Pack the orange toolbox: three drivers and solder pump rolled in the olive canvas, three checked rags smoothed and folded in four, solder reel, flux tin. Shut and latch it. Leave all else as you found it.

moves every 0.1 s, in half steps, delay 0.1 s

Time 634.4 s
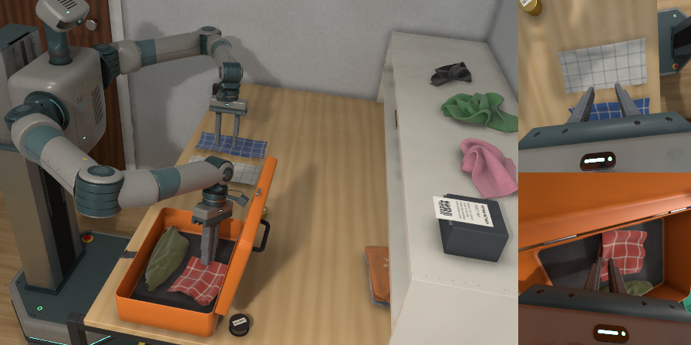C535 R482762507493594466447468422016e423678476 L489750645497599483402500519050e465686737

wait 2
R498494501
R497490504
R498480505
R499474507499502498500
R499466510501504497500
R497460511503506496500
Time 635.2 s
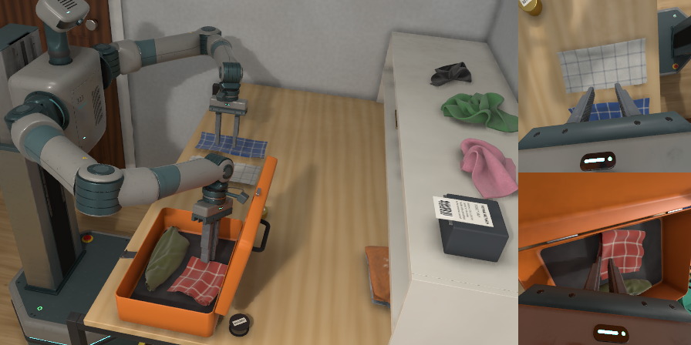C535 R482759508494594466446468422016e423676477 L489750645497599483402500519050e465686737

R493452513507512496500
R489446513511520494500
R487442514513526491500
R484440513515530490500
R484440513517530489500
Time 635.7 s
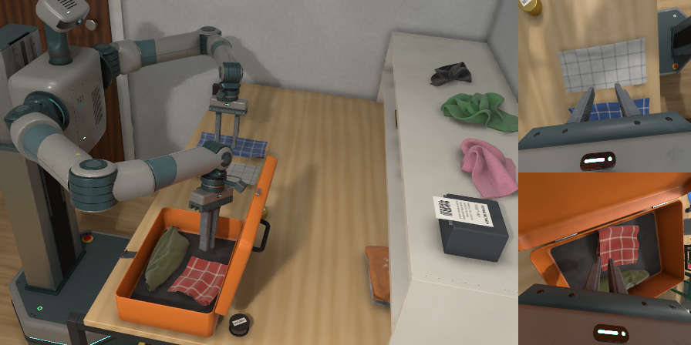C535 R481747511495597474433477429016e419672474 L489750645497599483402500519050e465686737

R486446512515528490500
R489458508511522492500
R492472506506514494500
hold
R496494502502502499500
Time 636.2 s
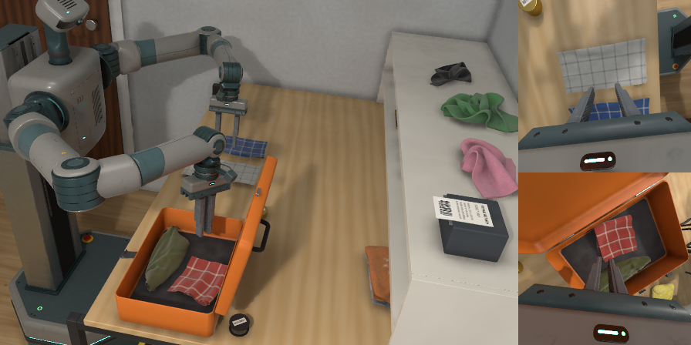C535 R479739513497598482422487438016e414669471 L489750645497599483402500519050e465687737

hold
hold
R499498510502504499532
R497498520504508498500
R497498540508516498500e512494509
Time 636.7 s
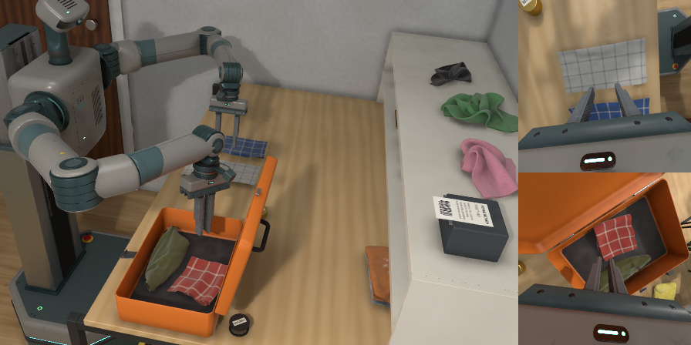C535 R479738513497599484421488439034e414670471 L489750645497599483402500519050e465687737

R497498558512522498500 L498500501
R497496574516528496500
R495498584518532495500
R494498590520534494500 L498500501
R496498593520536494500
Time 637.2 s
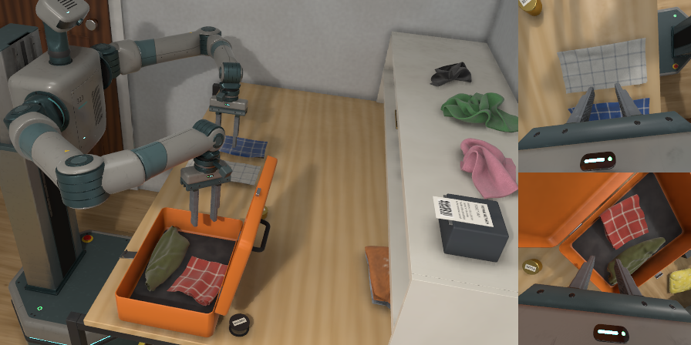C535 R478738529498600495410496457048e418669474 L489750645497599483402500519050e465687737

R496500593520536496500 L498502501
R496502598519534497500e527504520 L497502499
R500508605519530497500e536506528 L497504499
R502514610518528499500e545508537 L497504499500502500500
R504520618518528499500e550514541 L497506499
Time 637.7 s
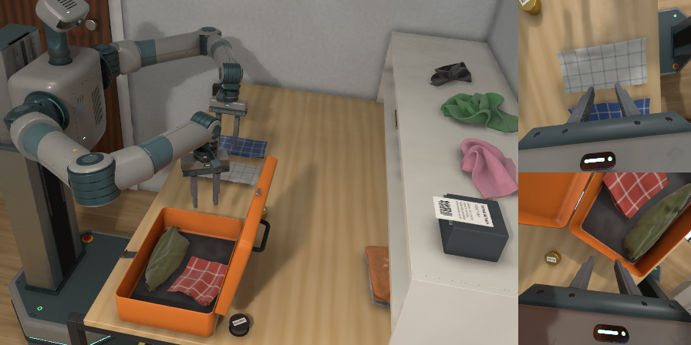C535 R478740551501600509402503480048e424670479 L489751645497599483402500519050e465687737

R505522620517528502500e552514547 L499508498
R506524622517526502500 L499510498
R506524622517526502500 L497508499
R506524622516526500500 L497508499
R506524622516526500500 L497508499
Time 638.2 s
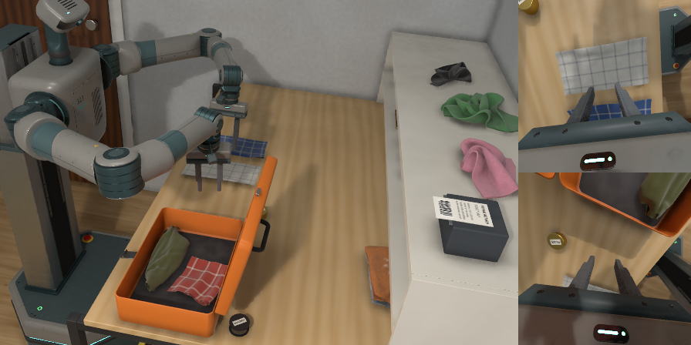C535 R480745575502598519400502499048e436674490 L489753644497599483402500520050e466688737

R506524622516524500500 L497508499
R507526619516522500500e549522567 L496510497
R506528613514520501500 L498512496
R508532603512516501500 L497516495
R507538594 L496522493
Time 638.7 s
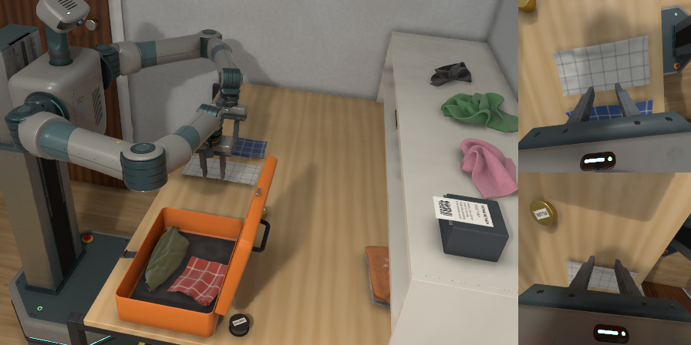C535 R482752603505595529402500518048e447678505 L489756644497599483402500520050e466690736

R511542585 L496526493
R511542576 L496528493
R508542566 L496528493
R505538547 L496528493
R502536529 L497528495
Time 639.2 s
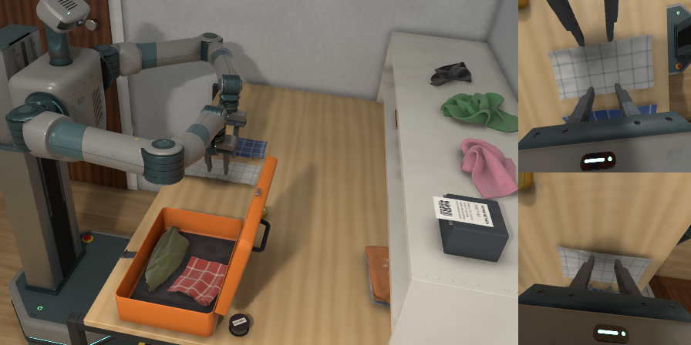C535 R484761619505595530402499519048e454685519 L489762643497599483402500520050e466694735

R500530513 L498528496
R500526504 L498526496
R498518501 L497520499e501506497
R497512499 L497512499
hold
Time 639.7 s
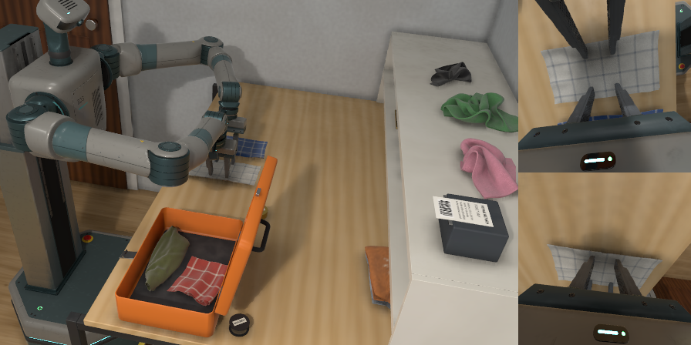C535 R485767621506595531402500519048e455688521 L489768642497599483402500520050e466696735

hold
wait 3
R498498496 L498498496
L497498495
hold
L498498496
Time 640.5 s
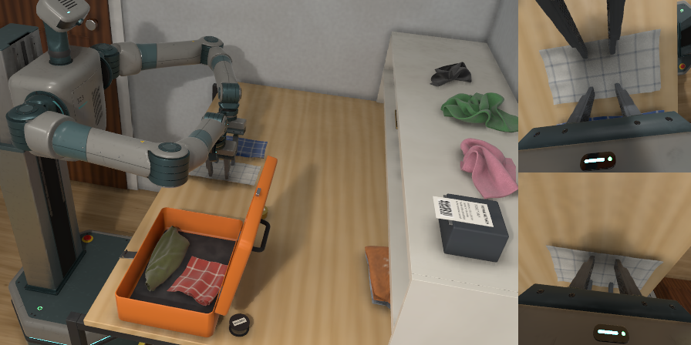C535 R484767621506595531402500519048e455688520 L488768642497599483402500520050e467696735

hold
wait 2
R497502499 L498500496
R498504501 L498504496
R498506501 L498506496
R498506501 L497506499500500500497
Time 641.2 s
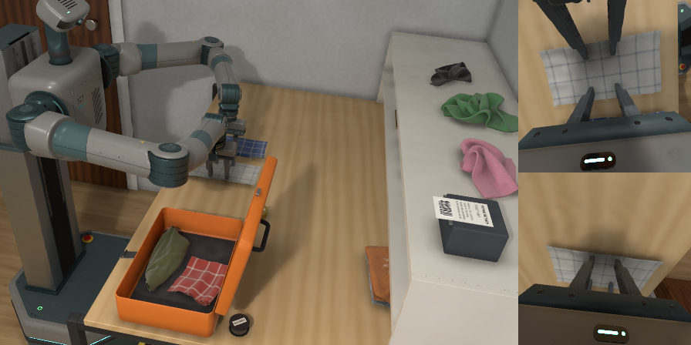C535 R485768621506595531402500519048e455689521 L489769642497599483402500520050e467696734

L497506499500500500508
hold
hold
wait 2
R497500499500502500490 L499506498500500500490
R498502501500502500490 L499504498500500500490
